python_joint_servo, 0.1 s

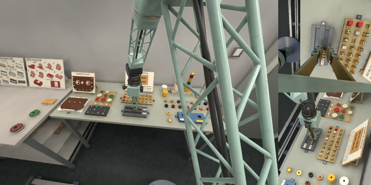R joints -29 32 120 0 29 -62, 594 309 51, 0 0 -100, 100 0 0, 16. Torso joints 21. Camera 64 219 660, 76 8 -65, 11 -99 0
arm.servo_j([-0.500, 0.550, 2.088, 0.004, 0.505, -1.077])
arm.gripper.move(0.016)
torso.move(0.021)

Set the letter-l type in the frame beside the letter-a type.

arm.gripper.move(0.027)
